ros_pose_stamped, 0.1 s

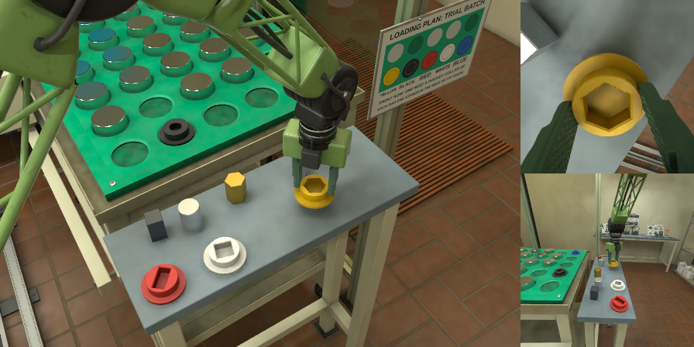R 841 -189 52, 0 0 -100, 21 -98 0, 55. Base. Camera 265 -464 755, 57 39 -72, 54 -84 -4
pose: {position: {x: 0.8413, y: -0.1885, z: 0.0521}, orientation: {x: 0.994, y: 0.107, z: 0.002, w: 0.002}}
gripper: {position: 0.0547}
base: {forward: 0.0000, left: 0.0000, turn_left: 0.000}

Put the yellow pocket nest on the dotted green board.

pose: {position: {x: 0.8313, y: -0.1497, z: 0.0803}, orientation: {x: 0.994, y: 0.107, z: 0.001, w: 0.002}}
gripper: {position: 0.0449}
base: {forward: 0.0001, left: 0.0002, turn_left: 0.000}
